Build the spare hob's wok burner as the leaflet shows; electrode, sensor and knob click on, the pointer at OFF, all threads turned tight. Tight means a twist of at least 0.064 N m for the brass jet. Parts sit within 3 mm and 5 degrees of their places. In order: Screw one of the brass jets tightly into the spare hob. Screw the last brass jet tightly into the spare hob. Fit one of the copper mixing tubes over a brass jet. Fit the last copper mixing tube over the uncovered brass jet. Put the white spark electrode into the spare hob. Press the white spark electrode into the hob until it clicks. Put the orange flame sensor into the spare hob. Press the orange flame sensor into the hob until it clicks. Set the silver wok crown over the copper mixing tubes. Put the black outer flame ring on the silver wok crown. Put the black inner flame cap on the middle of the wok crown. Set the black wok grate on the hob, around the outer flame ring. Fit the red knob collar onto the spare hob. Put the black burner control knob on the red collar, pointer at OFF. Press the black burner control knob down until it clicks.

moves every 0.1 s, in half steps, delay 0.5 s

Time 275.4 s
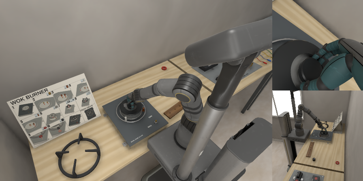C546 R491711426496600500468499595046t513506605i521565606m505565605e546613362

R483476490500492500500t500501500
R466478478500484500500t500503500
R441482457500470500500
R418488439500458500500
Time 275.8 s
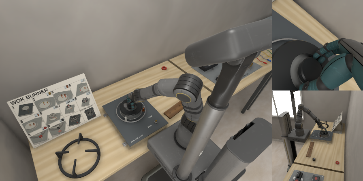C546 R491711426496600500468499595055t513504605i521571606m506571605e547613362

R399492424501448498500
R388496418501442498500
R382498413501440498500
R381498411500440500500
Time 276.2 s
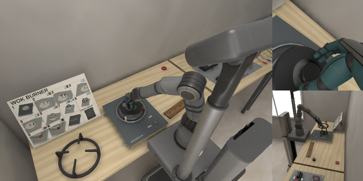C546 R488707424496600500463499593055t513505605i520572606m506572605e550611363

R379498410500438500500
R379498410500438500500
R379498410500438500500
R381498411500438500500
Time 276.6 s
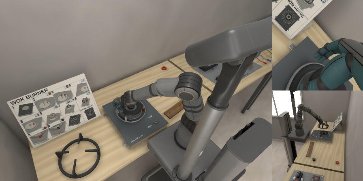C546 R471706411498600500437499578054t513506605i520572606m506572605e548612363

R381498411500438500500
R382498413499440502500
R388498418497444501500
R402498427499450502500
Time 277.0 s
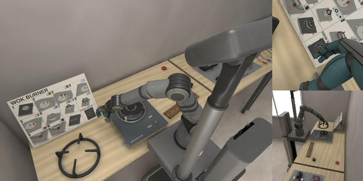C546 R451706395499600500414499551054t513506605i520572606m506572605e539616366

R424498444499460502500
R449498463499472502500
R471498482
hold
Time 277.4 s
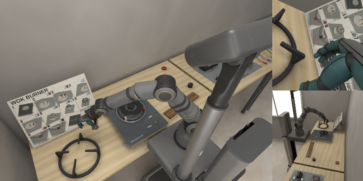C546 R430706380500600500402500518054t513506605i520573606m506572605e528622372

R498500499500498500500
hold
hold
R501498503
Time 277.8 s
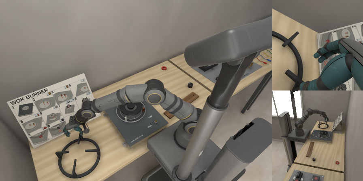C546 R418706370500600500400500495054t513506605i520573606m506572605e519632376

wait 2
R507508499t500504500i500497500m500494500
R512520497t500510500i500491500m500489500
R519538493t500511500i500490500m500488500
R522550491500498500500t500510500i500489500m500495500
R519554493t500503500i500494500m500496500
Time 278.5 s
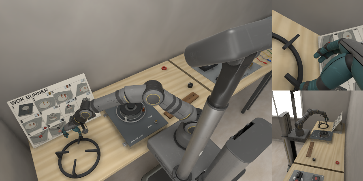C546 R417706370500600500400500494054t513506605i520573606m506572605e518634377

R513550495t500504500
R507538499t500504499i500496499m500496499
R504526500t500502500i500499500m500499500
hold
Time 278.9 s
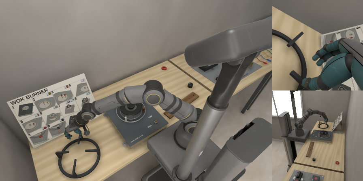C546 R419710369500600500400500494035t513515605i520564606m506561605e518633377

R502506501i500501500
hold
hold
hold
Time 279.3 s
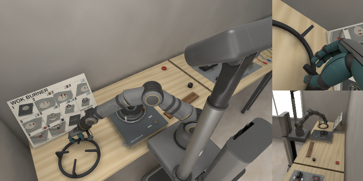C546 R421718368500600500400500493025t513520604i520558605m506558605e517635376

hold
hold
R502496501
hold
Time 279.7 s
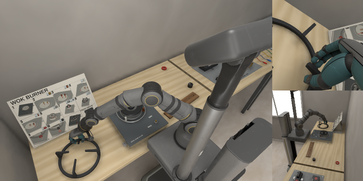C546 R421719368500600500400500493026t513520605i520558605m506558605e516635376

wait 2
Rt500504500i500497500m500497500
Rt500507500i500495500m500495500
Ri500495500m500495500
R502500501t500506500i500494500m500494500
Rt500506500i500494500m500494500
Rt500506500i500494500m500494500
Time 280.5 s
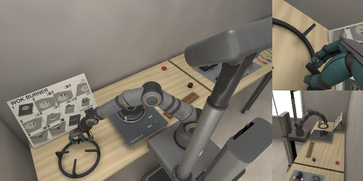C546 R421719368500600500400500493026t513520605i520558605m506558605e516635376

Rt500506500i500494500m500494500
Rm500498500
Rt502523489i498489495m499489494
Rt506541471i495479488m498479486
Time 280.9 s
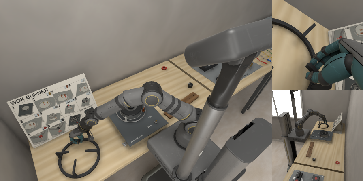C546 R421719368500600500400500493012t513527605i520552606m506552606e516635376

Rt510549453i493471481m497473479
R501498503t510548455
Ri493471481m497473479
hold
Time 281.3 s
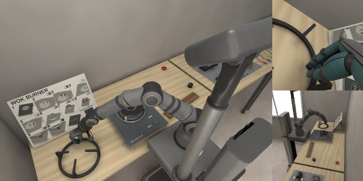C546 R421719368500600500400500493004t513531606i520548606m506548606e516635376

hold
hold
hold
R502496501502500501500
R502488496508500502500
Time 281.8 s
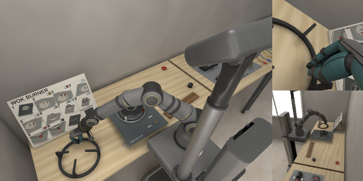C546 R421719368500600500400500493001t514534604i520547605m506547605e516635376

R501476487517500501500
R503456475529502500500
R504440462539502501500
R504432453547500504500
R504432449548500505500
R504434444549500503500
R507438439549500503500
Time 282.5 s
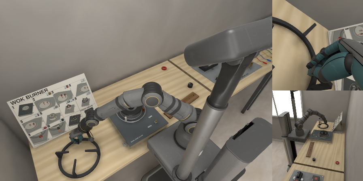C546 R421719367499600504400499493001t513534604i520547605m506547605e517634374

R505442434551500504500
R506448432551500504500
R506454430551500504500
R506460430548500505500
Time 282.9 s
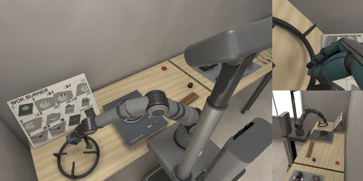C546 R421709361498596527400500493001t514534604i520547605m506547605e520631358

R506470450536500504500
R504476473
R503476495506502501500
R503468504502502501500
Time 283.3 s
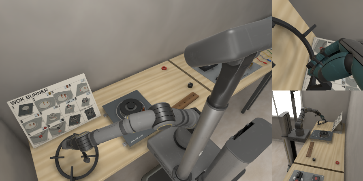C546 R422700352496585553400500493001t514534604i520547605m506547605e523634344

R510462516500508500500
R519462526500516500500
R530464545500528500500
R538470560502538501500t507547456i493469480m497474481
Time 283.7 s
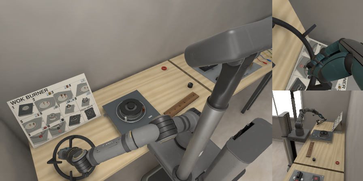C546 R423695343495571570400500493001t514534604i520547605m506547605e524639336

R546474572502546501500
R548478580502550501500
R549480583502550501500
R549480583502550501500
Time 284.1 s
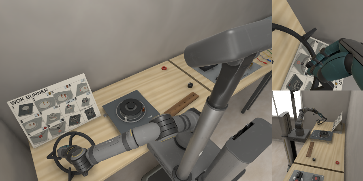C546 R424690345498570571400500497001t516534604i520548606m506546605e525637337

R549480583501552498500t505546457i493468478
R548480585501552498500
R550480586503552499500
R550480586503550499500
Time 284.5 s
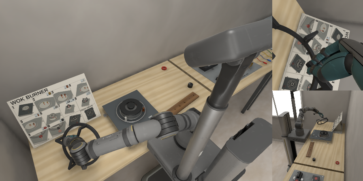C546 R431687356515570570402500521000t516534604i520548606m505546605e525636338

R551480584503550499500
R548480585500550500500
R550482586500550500500
R550480586501550498500t504546458i492467478
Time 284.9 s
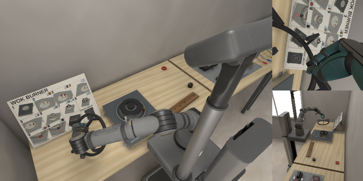C546 R440684370535569563413500549000t517535603i520549606m505545605e524635341

R551480584501550498500
R551480584503550499500
R550482586503550499500
R552480586501550498500e477518540
